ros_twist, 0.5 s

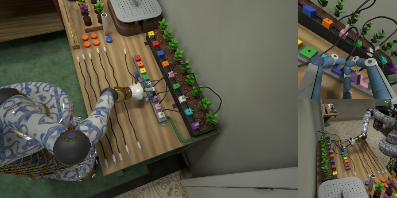R 638 -21 83, 92 7 -37, 8 -100 2, 1, tips 0 -13 134, 1 2 133, -9 5 132. Base. Camera 379 -404 929, 23 36 -90, 93 -35 9

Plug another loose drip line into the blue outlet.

twist: {linear: {x: 0.000, y: 0.000, z: 0.000}, angular: {x: 0.00, y: 0.00, z: 0.00}}
gripper: {position: 0.028}
thumb: {thumb_x: 0.000, thumb_y: -0.033, thumb_z: 0.010}
index: {index_x: 0.051, index_y: 0.030, index_z: 0.016}
middle: {middle_x: -0.035, middle_y: 0.019, middle_z: 0.015}
cmd_vel: {linear: {x: 0.000, y: 0.000}, angular: {z: 0.000}}
